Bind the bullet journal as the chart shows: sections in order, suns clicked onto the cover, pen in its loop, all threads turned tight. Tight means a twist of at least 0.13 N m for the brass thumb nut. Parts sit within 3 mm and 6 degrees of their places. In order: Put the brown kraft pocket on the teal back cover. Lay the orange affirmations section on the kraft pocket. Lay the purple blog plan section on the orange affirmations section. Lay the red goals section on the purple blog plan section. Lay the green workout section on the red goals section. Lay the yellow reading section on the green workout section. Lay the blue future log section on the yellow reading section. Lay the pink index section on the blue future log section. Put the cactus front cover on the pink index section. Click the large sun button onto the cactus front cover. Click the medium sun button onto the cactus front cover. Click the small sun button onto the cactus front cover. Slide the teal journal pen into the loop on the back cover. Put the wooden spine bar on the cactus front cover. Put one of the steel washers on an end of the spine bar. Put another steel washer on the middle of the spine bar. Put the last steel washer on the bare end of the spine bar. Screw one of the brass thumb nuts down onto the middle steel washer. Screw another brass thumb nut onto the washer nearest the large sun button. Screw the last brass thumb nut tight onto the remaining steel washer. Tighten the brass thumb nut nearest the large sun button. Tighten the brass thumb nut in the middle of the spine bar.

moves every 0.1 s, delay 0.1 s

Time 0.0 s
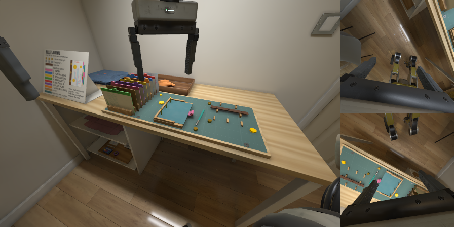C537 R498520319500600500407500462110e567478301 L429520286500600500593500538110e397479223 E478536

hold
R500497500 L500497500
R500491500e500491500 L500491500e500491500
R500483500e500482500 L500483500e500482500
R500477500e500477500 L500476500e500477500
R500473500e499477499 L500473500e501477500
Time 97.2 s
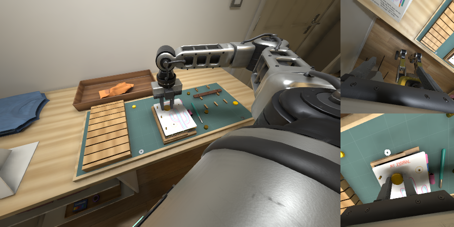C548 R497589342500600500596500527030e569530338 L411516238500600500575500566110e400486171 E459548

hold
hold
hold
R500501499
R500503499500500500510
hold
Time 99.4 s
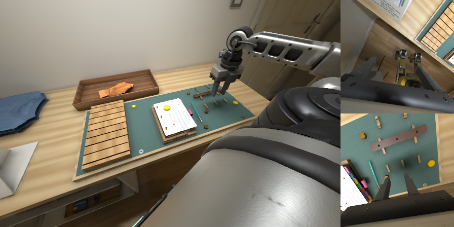C548 R558579356500600500596500527037e607526302 L411516238500600500575500566110e400486171 E459548

R561502514e508500481
R546512510
R529523507
R513530503
R504529501
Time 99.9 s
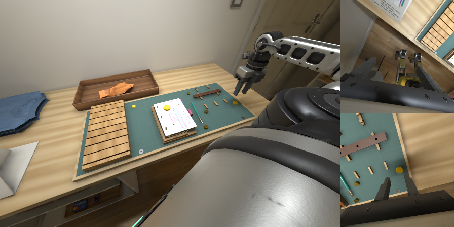C548 R586585362500600500596500527037e611526294 L411516238500600500575500566110e400486171 E459548

R500519500
R499509500
R499503500
R499502500
hold
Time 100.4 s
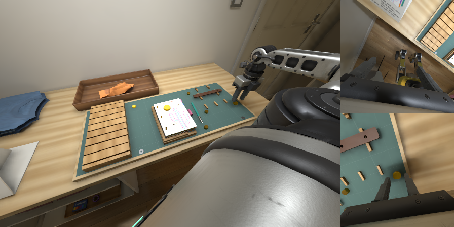C548 R587593362500600500596500527037e610526295 L411516238500600500575500566110e400486171 E459548

hold
hold
R500505500
R499510500
R499512500e500503502
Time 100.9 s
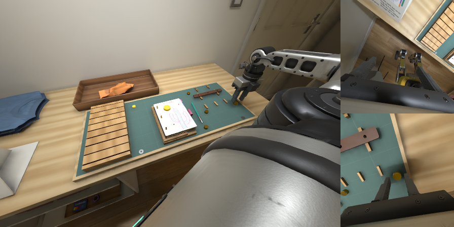C548 R586595362500600500596500527037e610526295 L411516238500600500575500566110e400486171 E459548

R500511500500501500500e500503502
R501507500e501501501
Re500500500
R500500500
R500500500500500500463
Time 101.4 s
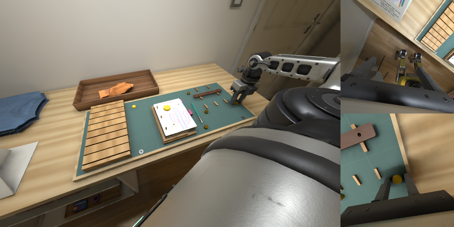C548 R586599362500600500597500526037e610527296 L411516238500600500575500566110e400486171 E459548

hold
hold
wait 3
R500482500
R499463499
R494453496e502500494
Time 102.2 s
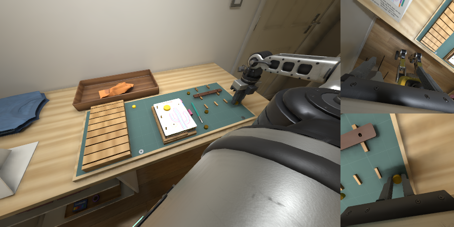C548 R586596362500600500597500526023e610526295 L411516238500600500575500566110e400486171 E459548

R486454493e502502497
R468470484e501501499
R450489474e501500501
R441499469e497499505
R440500469e495499513
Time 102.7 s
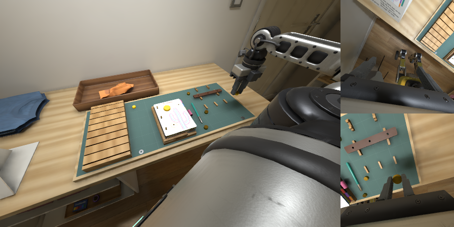C548 R573579355501600501597499526023e611527294 L411516238500600500575500566110e400486171 E459548

R440501469e492500520
R440501468e488501527
R439500468
R439500469
R440501469499499501500
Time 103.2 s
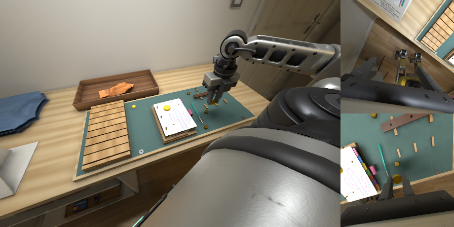C548 R542578339501600501597499526023e605526306 L411516238500600500575500566110e400486171 E459548

R440501468
R440501468
R444503471
R459513479
R477522487e472504516
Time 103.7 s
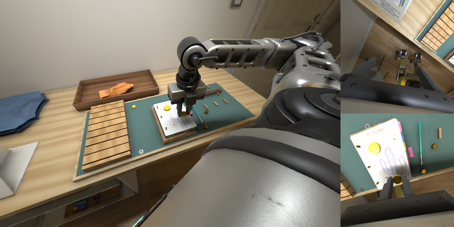C548 R510579322500600501596499527023e582527331 L411516238500600500575500566110e400486171 E459548

R490518494
R497508499
R500504500
hold
R500501500
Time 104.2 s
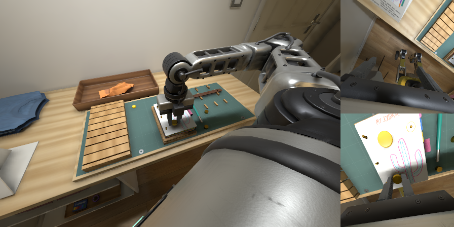C548 R504586319500600500596500527023e574529336 L411516238500600500575500566110e400486171 E459548

hold
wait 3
R500502501
R500504501500500499500
R500505501
R500505500
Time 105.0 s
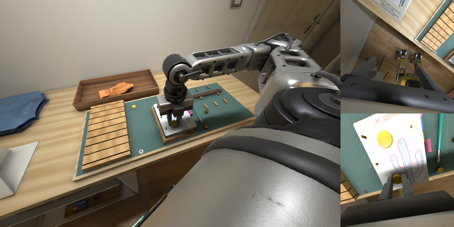C548 R504587319500600500596500527023e574529336 L411516238500600500575500566110e400486171 E459548

R500505500
R500505500
R500505500
R500505500500500500500
R500502500
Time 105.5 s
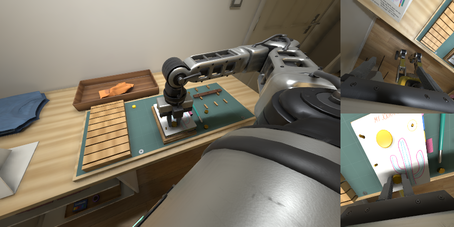C548 R504589319500600501596500527023e574530336 L411516238500600500575500566110e400486171 E459548

R500500500
R500498500
R500497500
hold
R500499500
hold
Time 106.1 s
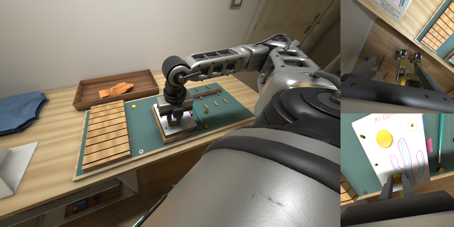C548 R504588319501600500596499527023e574529336 L411516238500600500575500566110e400486171 E459548

hold
R500501500
R500502500500500500510
R500502500
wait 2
R500498500
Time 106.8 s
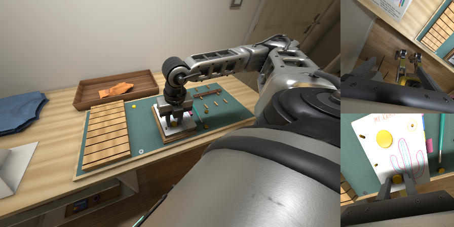C548 R504588319501600500596499527033e574530336 L411516238500600500575500566110e400486171 E459548

R497485502
R490472507
R473477519
R457490531500500500497
R449498537e453497516
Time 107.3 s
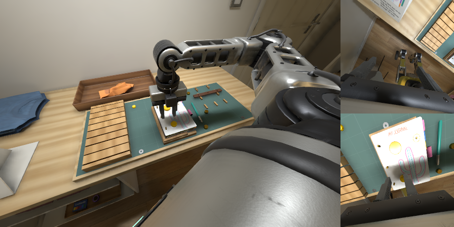C548 R496580325501600500596499527033e569528338 L411516238500600500575500566110e399486171 E459548

R447499537
R447500538
R447500538
R448501538
R450503536
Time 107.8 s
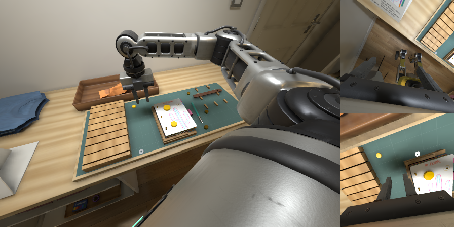C548 R468579345501600499596499527030e542527344 L411516238500600500575500566110e400486171 E459548

R463514527
R478525516
R491531508
R497529503
R500520501
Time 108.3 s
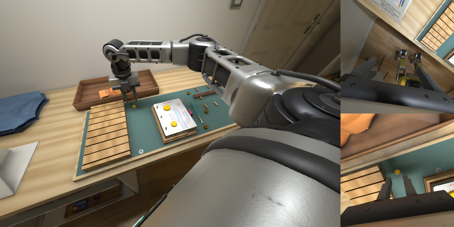C548 R454590355501600500596499527030e524531342 L411516238500600500575500566110e400486171 E459548

R500510500
R500504500
hold
hold
hold
R501506501
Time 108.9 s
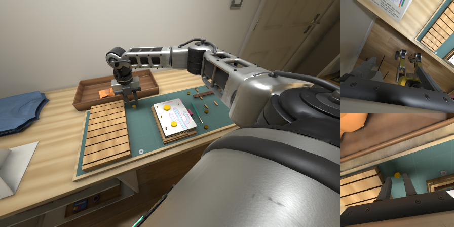C548 R454594355501600500596499527030e524534342 L411516238500600500575500566110e400486171 E459548

R501511501500501501500
R501513501
R500511500
R499507500
hold
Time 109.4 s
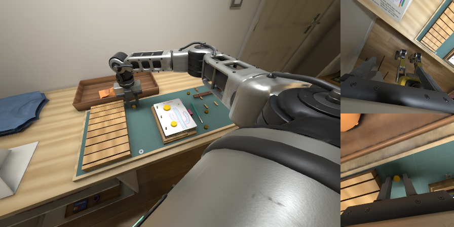C548 R454598355500600500597500526030e525536342 L411516238500600500575500566110e400486171 E459548

hold
R500500499501500500469
hold
R500500500500500500500
hold
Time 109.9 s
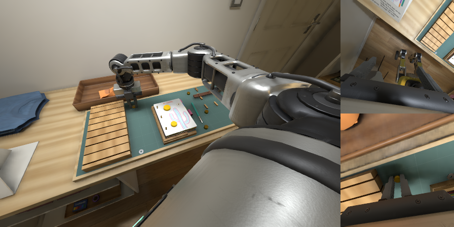C548 R454599355500600501597500526016e525536342 L411516238500600500575500566110e400486171 E459548

hold
hold
R500484500
R501467500
R503454500
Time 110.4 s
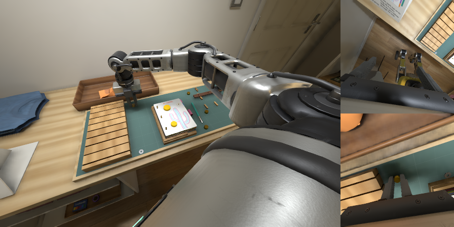C548 R454595355500600501597500526017e525535342 L411516238500600500575500566110e400486171 E459548

R509454499
R528468497e529483505
R549486494
R560497493
R561499493
